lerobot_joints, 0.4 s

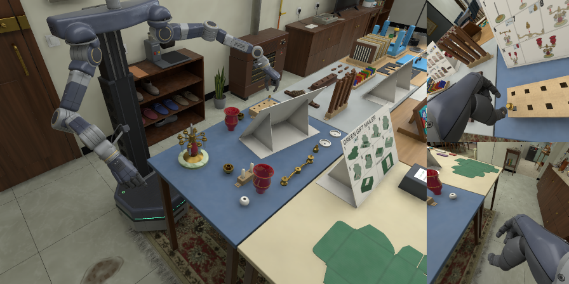R joints 65 48 -60 74 58 -62 10, 548 -360 153, 7 40 -91, 98 -20 -1, 24, tips 15 19 124, 15 74 125, 7 44 74, -10 40 66, -21 39 59. L joints 71 79 -107 40 110 -36 -23, 496 637 120, 0 0 -100, -96 -27 0, 12, tips 16 -28 124, 15 -67 125, 6 -44 74, -10 -40 66, -21 -39 60. Torso joints 645. Base. Camera 1230 -719 917, -52 58 -63, 75 66 0
{"right_j1.pos": 64.5, "right_j2.pos": 47.5, "right_j3.pos": -60.0, "right_j4.pos": 74.1, "right_j5.pos": 58.2, "right_j6.pos": -62.4, "right_j7.pos": 10.2, "right_grip.pos": 25, "right_thumb_x.pos": 14.7, "right_thumb_y.pos": 19.2, "right_thumb_z.pos": 124.3, "right_index_x.pos": 15.2, "right_index_y.pos": 73.7, "right_index_z.pos": 125.1, "right_middle_x.pos": 6.5, "right_middle_y.pos": 43.6, "right_middle_z.pos": 73.8, "right_ring_x.pos": -10.0, "right_ring_y.pos": 40.4, "right_ring_z.pos": 66.0, "right_little_x.pos": -21.1, "right_little_y.pos": 39.5, "right_little_z.pos": 59.3, "left_j1.pos": 71.0, "left_j2.pos": 79.1, "left_j3.pos": -107.5, "left_j4.pos": 40.4, "left_j5.pos": 109.6, "left_j6.pos": -36.4, "left_j7.pos": -22.7, "left_grip.pos": 13, "left_thumb_x.pos": 15.5, "left_thumb_y.pos": -27.7, "left_thumb_z.pos": 124.2, "left_index_x.pos": 15.5, "left_index_y.pos": -66.5, "left_index_z.pos": 125.4, "left_middle_x.pos": 5.8, "left_middle_y.pos": -43.8, "left_middle_z.pos": 74.3, "left_ring_x.pos": -9.8, "left_ring_y.pos": -40.1, "left_ring_z.pos": 66.0, "left_little_x.pos": -21.0, "left_little_y.pos": -38.6, "left_little_z.pos": 59.8, "t1.pos": 645.4, "forward.pos": 0.0, "left.pos": 0.0, "turn_left.pos": 0.0}

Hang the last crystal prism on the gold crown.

{"right_j1.pos": 64.6, "right_j2.pos": 47.5, "right_j3.pos": -60.0, "right_j4.pos": 74.1, "right_j5.pos": 58.1, "right_j6.pos": -62.4, "right_j7.pos": 10.2, "right_grip.pos": 25, "right_thumb_x.pos": 14.8, "right_thumb_y.pos": 19.2, "right_thumb_z.pos": 124.2, "right_index_x.pos": 15.2, "right_index_y.pos": 74.3, "right_index_z.pos": 124.9, "right_middle_x.pos": 6.5, "right_middle_y.pos": 43.2, "right_middle_z.pos": 73.7, "right_ring_x.pos": -10.0, "right_ring_y.pos": 40.5, "right_ring_z.pos": 65.3, "right_little_x.pos": -20.9, "right_little_y.pos": 39.5, "right_little_z.pos": 59.4, "left_j1.pos": 69.2, "left_j2.pos": 74.0, "left_j3.pos": -105.9, "left_j4.pos": 35.6, "left_j5.pos": 108.5, "left_j6.pos": -34.2, "left_j7.pos": -26.2, "left_grip.pos": 13, "left_thumb_x.pos": 16.1, "left_thumb_y.pos": -27.6, "left_thumb_z.pos": 124.1, "left_index_x.pos": 15.8, "left_index_y.pos": -66.0, "left_index_z.pos": 125.3, "left_middle_x.pos": 6.2, "left_middle_y.pos": -43.5, "left_middle_z.pos": 74.1, "left_ring_x.pos": -9.9, "left_ring_y.pos": -40.2, "left_ring_z.pos": 65.8, "left_little_x.pos": -21.1, "left_little_y.pos": -39.0, "left_little_z.pos": 59.4, "t1.pos": 645.4, "forward.pos": -0.2, "left.pos": 0.1, "turn_left.pos": 0.0}
